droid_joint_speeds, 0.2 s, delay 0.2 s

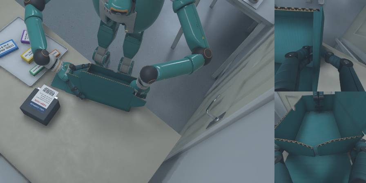R joints 58 36 -44 76 111 -62 19, 503 6 879, -9 86 -50, 99 11 1, 126, tips 0 -93 134, 12 79 143, -12 76 145. L joints 58 57 -40 100 76 -95 -37, 477 238 881, 1 -10 -99, -10 99 -10, 4, tips 0 8 144, 12 -13 144, -12 -13 145. Torso joints 473. Base. Camera 992 248 1963, -45 0 -89, -34 93 17

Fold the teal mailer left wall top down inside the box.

[0.00, 0.00, 0.00, 0.00, 0.00, 0.00, 0.00, 0.00, 0.000, 0.025, 0.010, 0.000, -0.022, 0.008, 0.000, -0.022, 0.005, 0.00, 0.00, 0.00, 0.00, 0.00, 0.00, 0.00, 1.00, 0.000, 0.000, 0.000, 0.000, 0.000, 0.000, 0.000, 0.000, 0.000, 0.000, 0.000, 0.000, 0.00]
